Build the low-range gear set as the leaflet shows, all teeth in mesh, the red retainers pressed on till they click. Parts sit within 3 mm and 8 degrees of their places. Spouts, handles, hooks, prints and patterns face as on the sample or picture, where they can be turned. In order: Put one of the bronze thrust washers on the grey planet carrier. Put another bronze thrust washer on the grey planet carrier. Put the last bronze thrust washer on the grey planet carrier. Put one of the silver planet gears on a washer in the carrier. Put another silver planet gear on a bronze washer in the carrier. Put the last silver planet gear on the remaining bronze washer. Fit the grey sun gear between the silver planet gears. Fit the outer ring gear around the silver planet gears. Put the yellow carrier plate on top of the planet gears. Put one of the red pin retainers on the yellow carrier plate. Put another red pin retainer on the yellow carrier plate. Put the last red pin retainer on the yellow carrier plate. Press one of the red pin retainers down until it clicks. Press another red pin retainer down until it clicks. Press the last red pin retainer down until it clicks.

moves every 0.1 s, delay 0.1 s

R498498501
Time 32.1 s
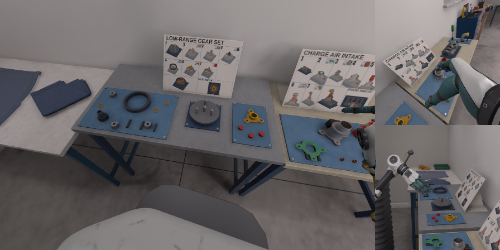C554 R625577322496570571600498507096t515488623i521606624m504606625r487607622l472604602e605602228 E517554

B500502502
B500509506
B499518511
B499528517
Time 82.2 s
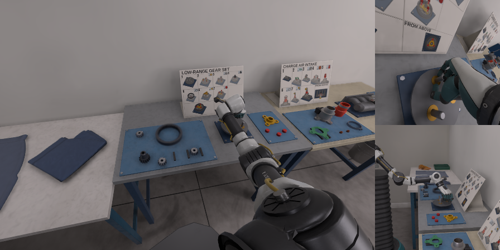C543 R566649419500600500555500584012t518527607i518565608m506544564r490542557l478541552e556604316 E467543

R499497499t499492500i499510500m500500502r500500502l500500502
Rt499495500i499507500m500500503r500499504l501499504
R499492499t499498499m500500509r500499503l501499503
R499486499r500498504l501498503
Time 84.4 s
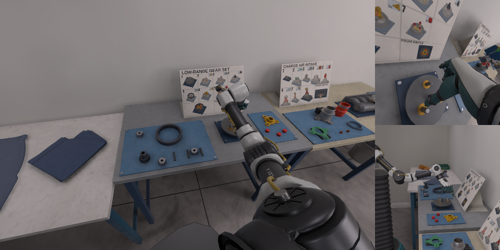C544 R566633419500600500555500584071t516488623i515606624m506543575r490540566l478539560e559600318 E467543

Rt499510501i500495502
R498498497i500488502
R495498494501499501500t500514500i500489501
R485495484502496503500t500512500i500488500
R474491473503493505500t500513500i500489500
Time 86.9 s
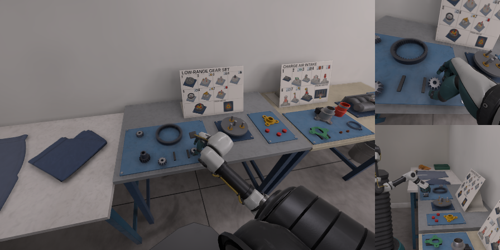C543 R508647365460591504510500600034t515513624i515581626m506543575r490540567l478539560e570623274 E467543

hold
hold
R498499501
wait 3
R499503500
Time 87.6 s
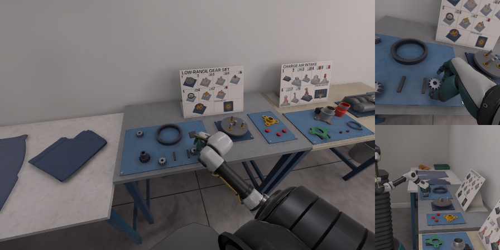C543 R508647366460591504510500600034t515513624i515581626m506543575r490540567l478539560e570623274 E467543

R499508501
R499511501
R499509501
R499507500
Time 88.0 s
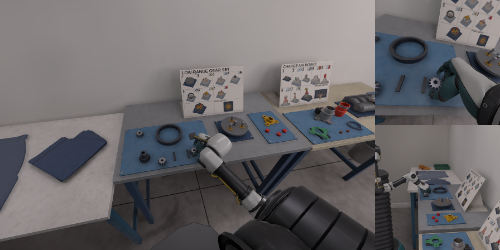C543 R508650366460591504510500600034t515513624i515581626m506543575r490540567l478539560e568624273 E467543

R499507500
hold
hold
hold
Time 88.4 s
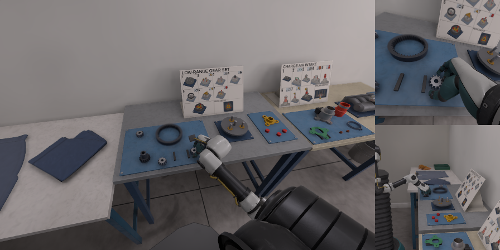C543 R508652366460591504510500600034t515513624i515581626m506543575r490540567l478539560e567625272 E467543

Rt500506500i500495500
hold
Rt500505500i500495500
Rt500504500i500495500
Rt500504500i500494500
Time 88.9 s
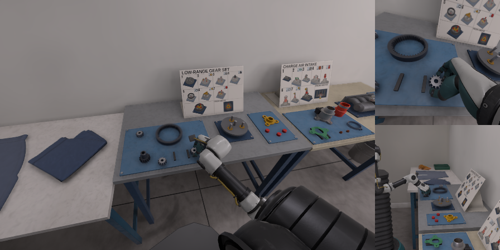C543 R508652366460591504510500600025t515519624i515575626m506543575r490540567l478539560e567625272 E467543

Rt500504500i500494500
Rt500499500i500497500
R499499499t501506499i501493499m500500499r500500499l501500499
Rt501512497i501489497m500500497r500500497l501500497
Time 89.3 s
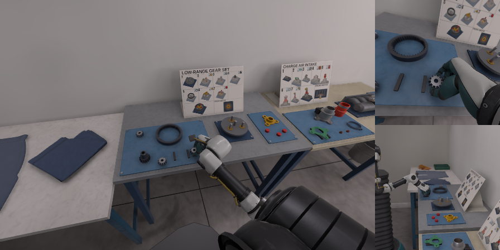C543 R508652366460591504510500600023t515519625i515572626m506543574r490540567l478539560e568625272 E467543

Rt501514497i501487497m500500497
R499498500t501511498i501490498m500500497r500500497l501500497
R499494500m500500497r500500497l501500497
R499490500m500500497r500500497
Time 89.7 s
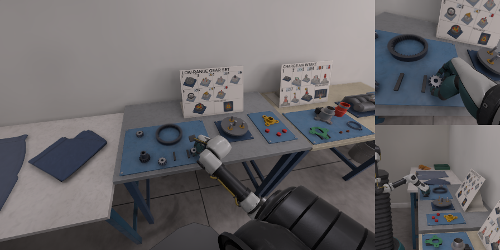C543 R508652366460591504510500600019t515522624i515570625m506544570r490540562l479539556e568625272 E467543

R499484500i501490498m500500497r500500497l500500498
R499481499
R499484499t501511498i502489497m500500497r500501497l500500498
Rt501514498i502486497m500500497l500501498
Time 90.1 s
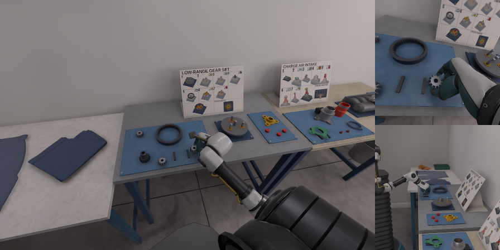C543 R508647366460591504510500600019t515522624i515570625m506544567r490540560l479539554e569624274 E467543

Rt501516497i502484496m500500497
Rt501518495i502483495m500501498r500501498l500501499
Rt502520494i503480494l500501499
R502494503500501500500t502522494i503478493m500501499r499501499
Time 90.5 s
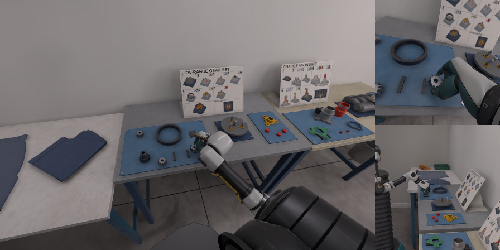C543 R508646366460591504510500600018t515523624i515569625m506544563r490541557l478541552e570623275 E467543

R509487508500504500500r499502499l500501499
R519481518500507500500
R530480527500511500500
R538482534500514499500
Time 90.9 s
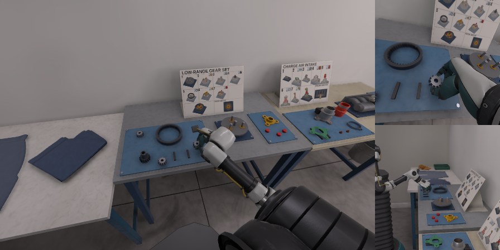C543 R515641372460591507518500598018t515523624i514569625m506545563r490543556l478542551e578617281 E467543

R543484538500516499500
R543486539500517499500
R543486540500517500500
R543486539500517499500
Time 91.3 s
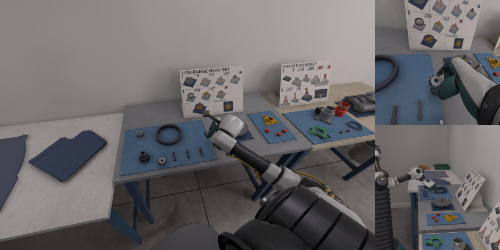C543 R529637385462592514535500594018t515523624i514569625m506545563r490543556l478542551e586607289 E467543

R543485539500517499500
R543486539500517499500
R543486539500517499500
R542487538500516499500
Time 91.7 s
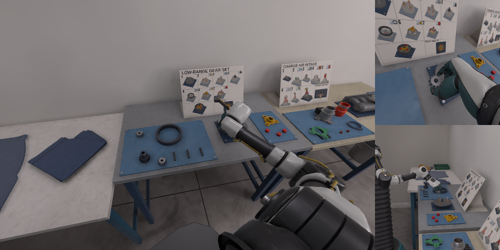C543 R545632401467592521555501584018t515523624i514569625m506545563r490543556l478542551e588599297 E467543

R541489536500516499500
R536493532501514499500
R530499526501512499500
R520503518500509499500
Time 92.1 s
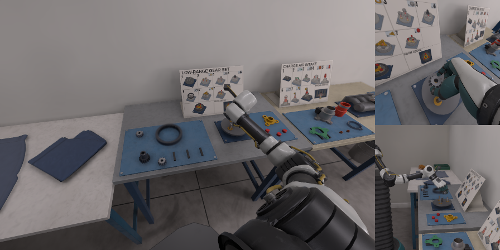C544 R561629414472592527570500571018t515523624i514569625m506545563r490543556l478542551e581599305 E467543

R511505510
R504505503
R501504500
R500502498
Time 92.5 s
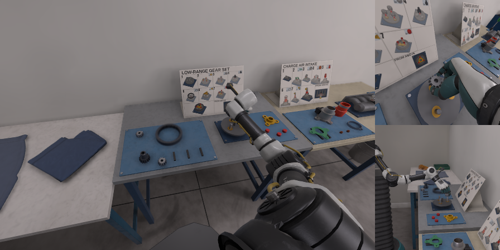C544 R565632418474592528574500567018t515523624i514569625m506545563r490543556l478542551e575600308 E467543

R499500499501501500500
hold
hold
hold
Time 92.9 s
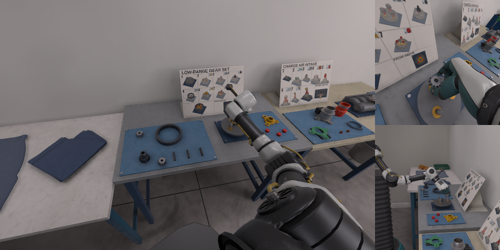C544 R565633419474592529575500566018t515523624i514569625m506545563r490543556l478542551e574601308 E467543

hold
hold
R500498497
Rt501521494i504478493
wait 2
R500498498499500499500
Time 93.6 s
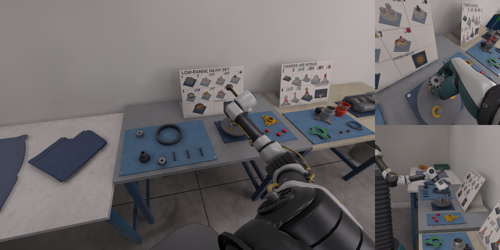C544 R565633418474592529575500566018t514523624i515569625m506545563r490543556l478542551e575601308 E467543

R499499498498500499500
R499500498498500499500
R499501499
R500502499
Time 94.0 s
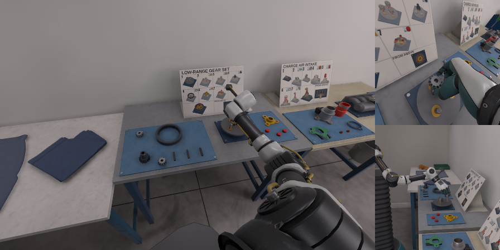C544 R565634418475593527575500566018t514523624i515569625m506545563r490543556l478542551e574602308 E467543

R500503499
R499506498
R499510498
R499513498
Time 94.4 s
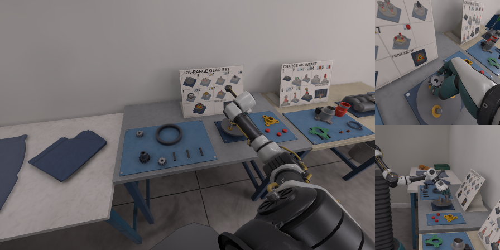C544 R566636418475593527575500566018t514523624i516569625m506545563r490543556l478542551e573602308 E467543

R500513498
R500512498
R500510498
R500506498
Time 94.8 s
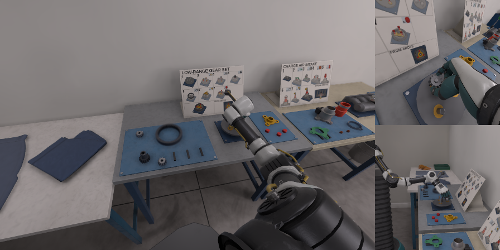C544 R565642418475593527575501566018t514524624i516569625m506545563r490543556l478542551e571605307 E467543

Rt503521494
hold
hold
Rt501511498i501489498
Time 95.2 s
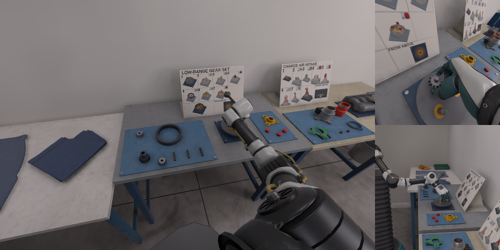C544 R566643418475593527575501566018t515523624i516569625m506545563r490543556l478542551e570605307 E467543

Rt499500500i500499500
Rt499498500i500502500
Rt499496500i500503500
R500497498t500490500i500510500m500499503r500499502l500499501
R500495498t500490500i500511500m500500506r501497503l501497503
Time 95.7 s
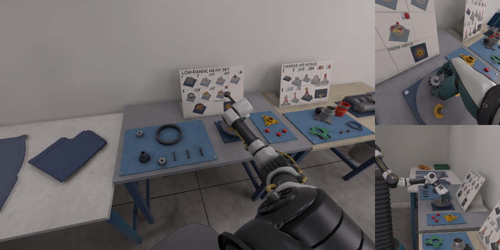C544 R566643418475593527575500566023t515520624i515572626m506545563r490543556l478542551e570605307 E467543

R499486499t501494500i500507500m500500506r500498506l500499504
R497475498500499500500t501499500i500501500m500500506r500499504l500499503
R486468490501494500500t500501500m500499505l500501504
R473470480502488501500m500499504r500500502l501499504
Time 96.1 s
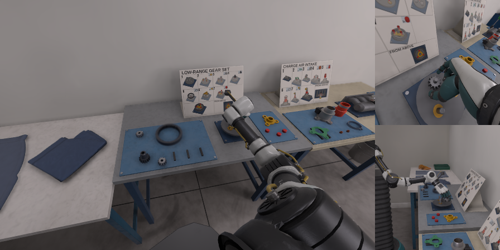C544 R565638418475593527574500567035t515512624i515581626m506544571r490540561l478540555e574603307 E467543

R460481470502482502500r500500502l501499504
R453492466502478503500r500500502
R450501464501476503500r500500502
R449504465501476504500r500500502
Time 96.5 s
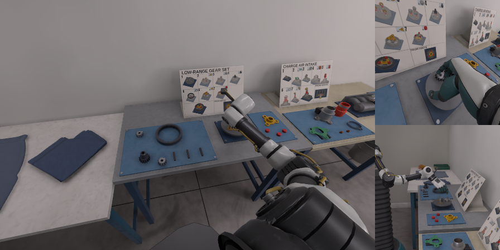C543 R550632407467592523557500582034t515513624i515581626m506543574r490540564l479539559e585599300 E467543

R449505465501476504500r500500502
R449505465501477504500
R449505465501477504500
R449505466501477504500
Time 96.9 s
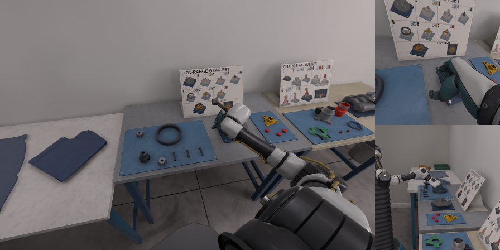C543 R531634394458590513531500595034t515513624i515581626m506543574r490540566l479539560e588600295 E467543

R449505466501476504500
R448505466500476504500
R448505466500476504500
R448505466499477504500
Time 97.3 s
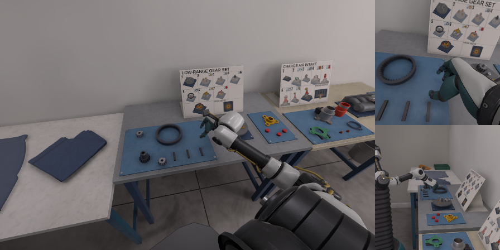C543 R512636381452588500501500600034t515513624i515581626m506543574r490540566l479539560e582609291 E467543

R449505466499477504500
R448504466499477504500
R449505466499477503500
R448505466499477503500
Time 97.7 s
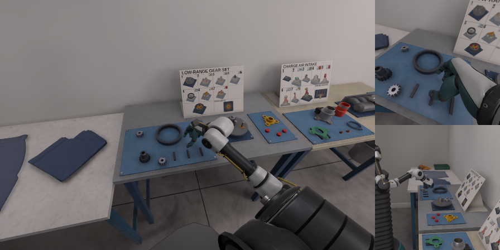C543 R496638369450585487475500597034t515513624i515581626m506543574r490540566l479539560e572617288 E467543

R450506468499478503500
R454507470499479503500
R462509475498482502500
R471511480498487502500
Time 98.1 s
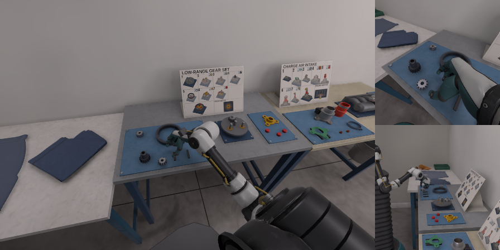C543 R478641357452583472448500586034t515513624i515581626m506543574r490540566l479539560e554626285 E467543

R481512488499492501500
R491513493500496501500
R497508497
hold
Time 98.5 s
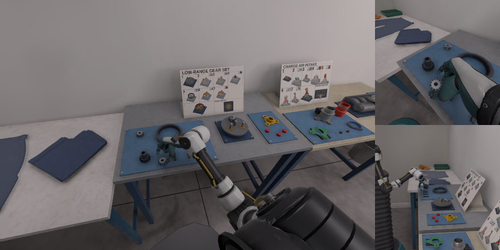C543 R470646351455582464438500578034t515513624i515581626m506543574r490540566l479539560e545629283 E467543

hold
hold
hold
R499499500
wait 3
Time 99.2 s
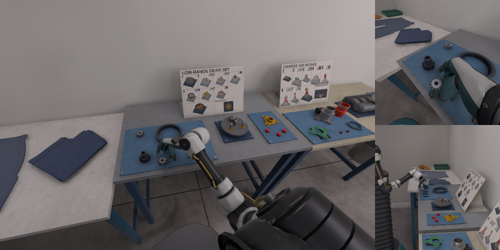C543 R470647351455582464437500578034t515513624i515581626m506543574r490540566l479539560e545629282 E467543

R500504501
R500509501
R500511501
R500509500
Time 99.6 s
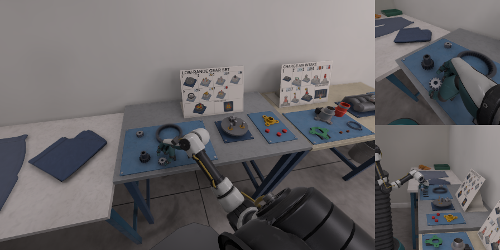C543 R470650352455582464437500578034t515513624i515581626m506543574r490540566l479539560e545629282 E467543

R500507499
R500507499
R499504499
hold
